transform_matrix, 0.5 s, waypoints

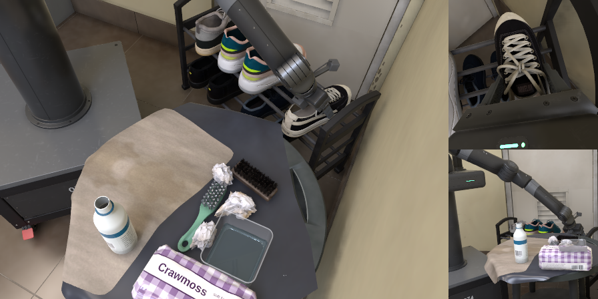R 293 729 353, -6 55 -83, 95 30 13, 80. Camera 892 230 1151, -55 19 -81, 32 95 1
matrix: -0.315 0.947 -0.061 0.293 0.781 0.295 0.551 0.729 0.540 0.126 -0.832 0.353; gripper: 0.080

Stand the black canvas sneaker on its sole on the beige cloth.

matrix: -0.313 0.948 -0.061 0.294 0.781 0.294 0.551 0.729 0.540 0.125 -0.832 0.367; gripper: 0.070
